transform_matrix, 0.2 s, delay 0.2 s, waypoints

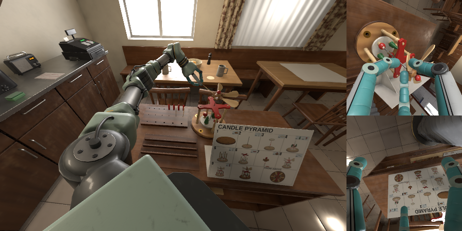R 402 -204 391, 0 0 -100, 0 100 0, 142, tips 0 -82 147, 71 41 147, -71 41 147. L 652 444 301, 44 -52 -74, 88 8 47, 20, tips 0 18 146, 16 -9 146, -16 -9 146. Base. Head 48 44. Camera 81 62 668, 48 53 -70, 74 -67 0
right matrix: -1.000 0.000 -0.002 0.402 0.000 1.000 -0.001 -0.204 0.002 -0.001 -1.000 0.391; gripper: 0.142; thumb: 0.000 -0.082 0.147; index: 0.071 0.041 0.147; middle: -0.071 0.041 0.147
left matrix: 0.178 0.881 0.438 0.652 0.853 0.084 -0.516 0.444 -0.491 0.465 -0.736 0.301; gripper: 0.020; thumb: 0.000 0.018 0.146; index: 0.016 -0.009 0.146; middle: -0.016 -0.009 0.146
base: 0.000 0.000 0.000
head: 0.834 0.775

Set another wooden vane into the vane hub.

right matrix: -1.000 0.000 -0.001 0.402 0.000 1.000 0.000 -0.204 0.001 0.000 -1.000 0.391
left matrix: -0.150 0.912 0.382 0.641 0.830 0.327 -0.453 0.453 -0.538 0.249 -0.806 0.289; gripper: 0.019; thumb: 0.000 0.019 0.146; index: 0.015 -0.009 0.146; middle: -0.014 -0.009 0.146
